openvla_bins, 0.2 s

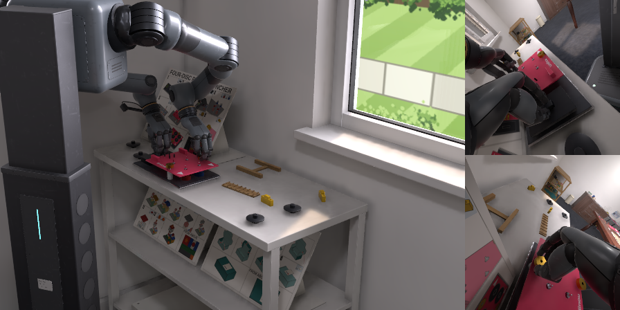R -105 0 2289, 0 94 35, 55 29 -78, 18, tips 17 30 123, 25 64 124, 6 64 124, -13 40 63. L -263 -13 2376, 0 94 34, -64 -26 73, 9, tips 16 -33 123, 24 -57 125, 6 -58 125, -14 -43 56. Base. Camera 849, 0 -94 -34

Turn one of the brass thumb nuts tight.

128 128 127 126 195 152 7 128 128 128 128 128 128 128 128 128 128 128 127 128 128 128 128 128 128 0 128 128 128 128 128 128 128 128 128 128 128 128 128 128 128
